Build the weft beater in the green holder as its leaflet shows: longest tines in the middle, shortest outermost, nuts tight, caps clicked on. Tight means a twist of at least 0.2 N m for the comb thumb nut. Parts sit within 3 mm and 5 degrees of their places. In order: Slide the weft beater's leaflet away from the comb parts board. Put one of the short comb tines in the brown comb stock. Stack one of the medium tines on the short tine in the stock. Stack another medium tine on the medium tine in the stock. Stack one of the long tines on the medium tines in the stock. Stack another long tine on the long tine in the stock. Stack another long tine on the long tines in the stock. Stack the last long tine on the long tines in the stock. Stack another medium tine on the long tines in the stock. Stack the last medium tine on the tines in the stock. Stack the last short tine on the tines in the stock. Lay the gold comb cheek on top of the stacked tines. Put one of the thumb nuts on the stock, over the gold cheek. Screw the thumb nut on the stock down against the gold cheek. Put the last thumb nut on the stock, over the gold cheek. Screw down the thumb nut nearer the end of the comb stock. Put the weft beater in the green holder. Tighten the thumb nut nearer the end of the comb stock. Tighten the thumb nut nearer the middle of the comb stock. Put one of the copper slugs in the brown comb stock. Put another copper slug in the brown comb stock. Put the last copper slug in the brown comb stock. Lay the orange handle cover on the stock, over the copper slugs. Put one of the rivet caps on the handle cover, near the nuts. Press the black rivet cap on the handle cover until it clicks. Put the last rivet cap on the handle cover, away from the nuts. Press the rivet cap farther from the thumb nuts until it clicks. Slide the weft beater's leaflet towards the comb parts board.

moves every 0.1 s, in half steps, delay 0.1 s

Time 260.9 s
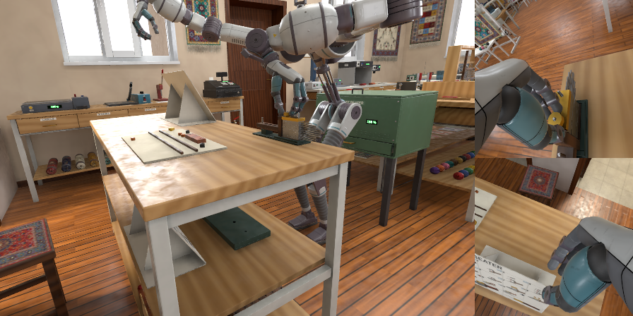C517 R388437653554584503426550456029t521533653i530583654m506583654e468427710 L542530476499600498415500553020t521462654i533422655m509422654e627454477

L500500500500530500500t502475492i499511496m500509496
L500500500500556500500t503468488i498514495m499512494
L503498500501584502500t503468488i498516495e571492504
L504498499501604502500i497517494m499512495
L504498499500614503500t502472489
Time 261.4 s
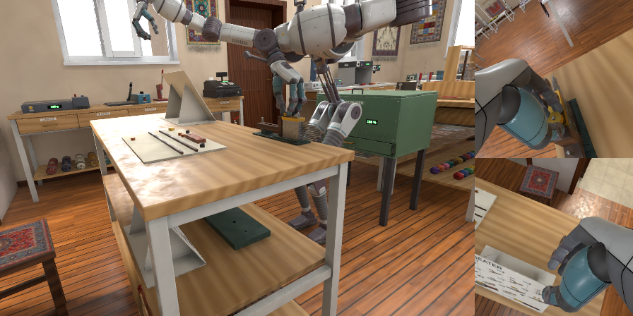C517 R388437653555584503426550456029t521533653i530583654m506583654e468427710 L542530476498600499448500585014t523458652i534422655m508425653e635454477

L503498497500616503500t500474490i497516495m501510496
L503498497501612504500t499476491i498515495m501508497
L502498499503608503500t498478492i498514495m501507497
L502498499503600503500t497480493i497513496m500507497
L499498498501594504500t497481493i497512496m500506497
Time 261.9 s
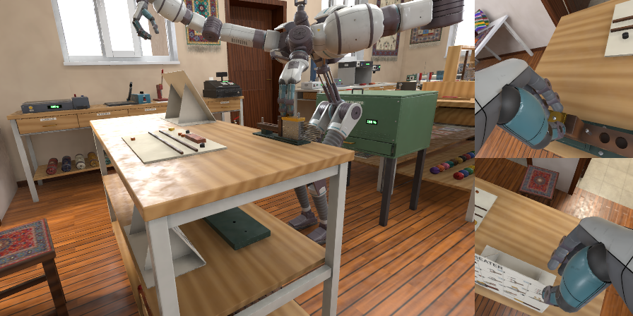C517 R388437653554584503426550456029t521533653i530583654m506583654e468427710 L543530476500600502542499591014t525458653i535422655m508426653e665456483

L499498498502588506500t497482494e567508531
L499498498504578505500m501505498
L497498500503572503500t497482494m501506498
L497498500501568502500t496481493
L497498500501568502500
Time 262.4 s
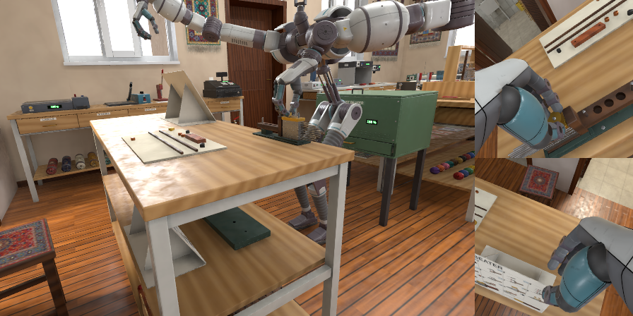C517 R388437653554584503426550456029t521533653i530583654m506583654e468427710 L543530475500600503591499541014t524459653i534422654m509425653e680457490

L497498500501566502500
L497498500501566502500
L497498500503568500500
L497498500503572500500
L497498503502576499500
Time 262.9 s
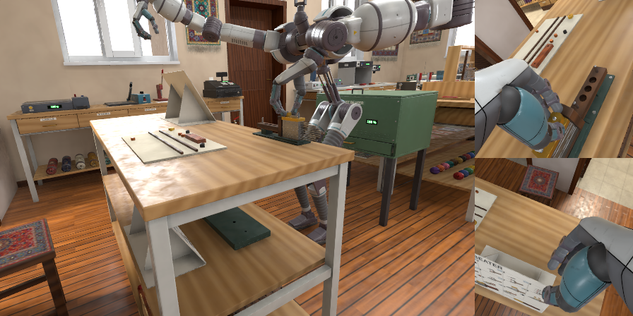C517 R388437653554584503426550456029t521533653i530583654m506583654e468427710 L543530475501600503599500483015t523459653i534422654m509425653e677457488

L497498503502582499500
L497498503502592499500e416492468
L497498503502600499500e400486466
L497498503502592499500
L498498504500576497500
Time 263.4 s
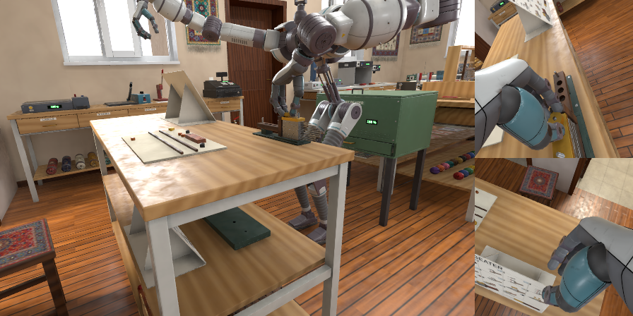C517 R388436653554584503426550456029t521533653i530583654m506583654e468426710 L542530475502600502565500424015t523459653i534422654m509426653e660455482

L498498504500546497500
Lt496480493m500504498
hold
L503498503499502496500
hold
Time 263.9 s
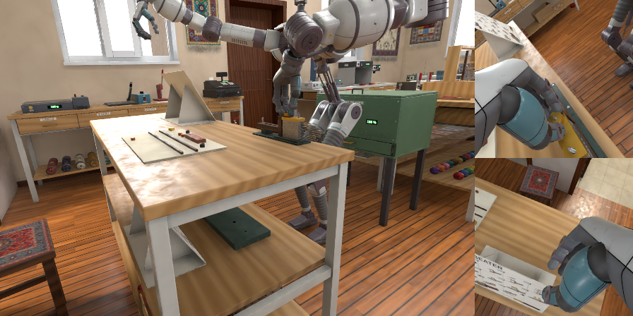C517 R388437653554584503426550456029t521533653i530583654m506583654e468427710 L542530475502600502536501407015t523459653i534422654m509426653e649455479

hold
L501498504500510497500e486490496
L503498503502518499500
L501498502500522500500t495479493
L501498504499520498500
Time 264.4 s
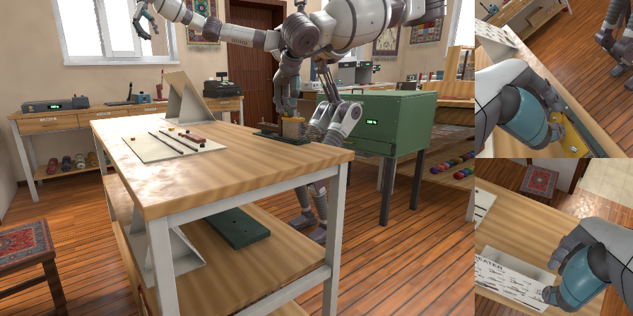C517 R388437653554584503426550456029t521533653i530583654m506583654e468427710 L542530475503600502529501404015t523459653i533422654m508426653e647454479

L501498504500514497500
L503498503500508497500
hold
hold
L503498503499508498500
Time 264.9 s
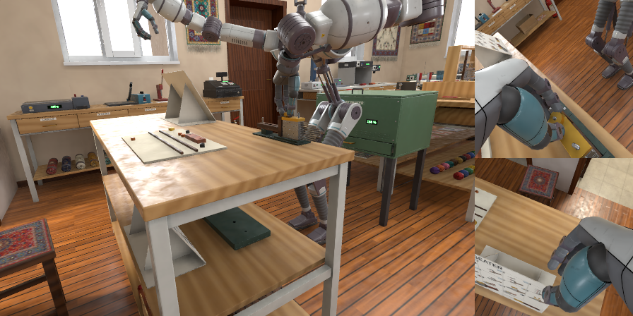C517 R388437653554584503426550456029t521533653i530583654m506583654e468427710 L542530475503600501522501402015t523459653i533422654m508426653e644454478

L501498504499514498500
L501498504500518497500t495480493
L503498503500518497500
L501498502500514497500
hold
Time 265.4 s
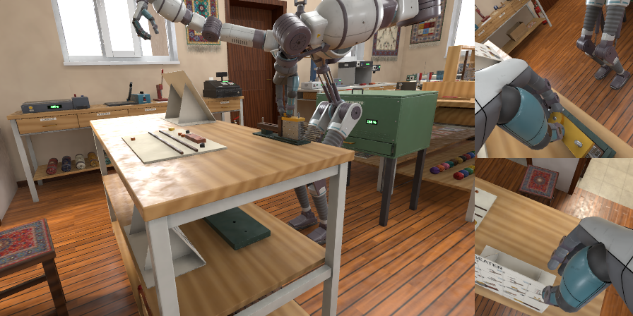C517 R388437653554584503426550456029t521533653i530583654m506583654e468427710 L542530475503600501512501401015t522459653i533422654m508426653e641454478

hold
L503498503
L503498503499502498500
L503498503499508498500
L503498503499516498500
L503498503499520498500
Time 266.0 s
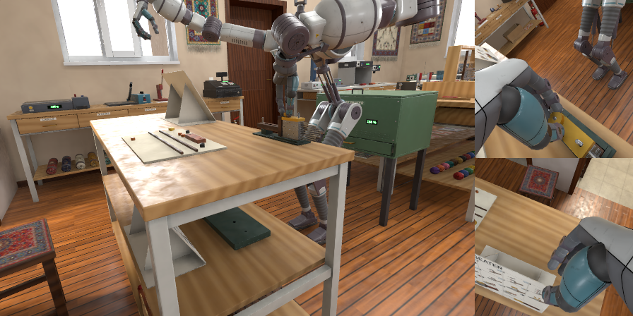C517 R388437653554584503426550456029t521533653i530583654m506583654e468427710 L542530475503600501508501400015t522459653i533422654m508426653e640454478

L503498503500518497500
L501498502500512497500
hold
hold
L503498503499510498500
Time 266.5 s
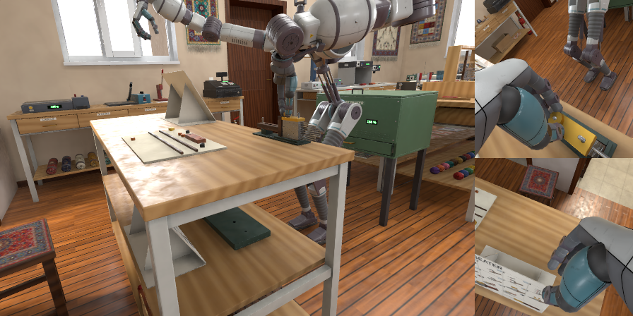C517 R388437653554584503426550456029t521533653i530583654m506583654e468427710 L541530475503600501497501400015t522459653i534422654m508426653e637454477

L503498503499516498500
L501498502499520498500t495480493m501503499
L501498502500518497500
L503498503500514497500
hold
